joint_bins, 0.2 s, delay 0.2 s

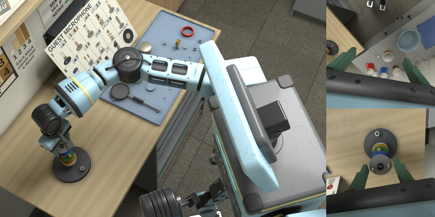R joints 103 31 -100 60 97 -85 72, 593 -281 187, 0 0 -100, 69 72 0, 59. L joints 120 33 -68 107 -61 115 -96, 336 144 454, 0 0 -100, 0 100 0, 110. Torso joints 511. Base. Camera 388 359 1464, -12 -48 -87, -97 24 1

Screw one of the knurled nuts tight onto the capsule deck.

137 135 133 137 129 116 121 136 128 128 128 128 128 128 128 255 128 128 128 128
